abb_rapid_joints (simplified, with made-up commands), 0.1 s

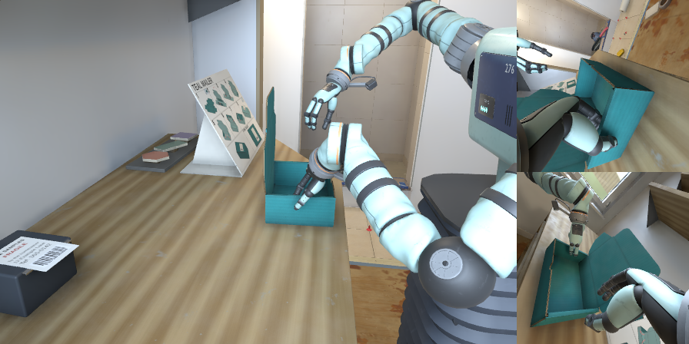R joints 111 102 -122 134 86 -23 14, 402 -256 171, 15 6 -99, 68 72 15, 34, tips 13 16 105, 18 63 106, 4 63 105. L joints 39 21 -43 111 58 -84 -10, 447 -22 53, 50 5 -87, -3 100 4, 8, tips 13 -25 105, 18 -45 106, 4 -46 105. Torso joints 276. Base. Camera 446 764 416, 11 -93 -35, -99 -12 0
T_ROB_R: MoveAbsJ [111.1,101.9,-121.7,133.8,86.4,-22.6,14.4], v10, fine, tool0;
T_ROB_R: g_MoveTo 34.5;
T_ROB_R: Set_thumb [12.8,15.6,104.7];
T_ROB_R: Set_index [17.5,62.8,105.5];
T_ROB_R: Set_middle [3.5,62.5,105.0];
T_ROB_L: MoveAbsJ [38.9,20.6,-42.5,110.6,58.0,-84.4,-9.9], v10, fine, tool0;
T_ROB_L: g_MoveTo 8.0;
T_ROB_L: Set_thumb [12.9,-25.1,104.7];
T_ROB_L: Set_index [18.2,-45.3,106.1];
T_ROB_L: Set_middle [4.0,-46.1,105.2];
Set_torso [275.9];
Set_base [0.0,0.0,0.0];

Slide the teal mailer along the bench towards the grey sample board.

T_ROB_R: Set_thumb [12.7,15.3,104.7];
T_ROB_R: Set_index [17.4,63.6,105.5];
T_ROB_R: Set_middle [3.6,61.8,104.9];
T_ROB_L: g_MoveTo 11.9;
T_ROB_L: Set_thumb [12.9,-23.6,104.7];
T_ROB_L: Set_index [18.2,-48.4,106.2];
T_ROB_L: Set_middle [3.9,-49.7,105.2];
Set_base [0.0,0.1,0.0];
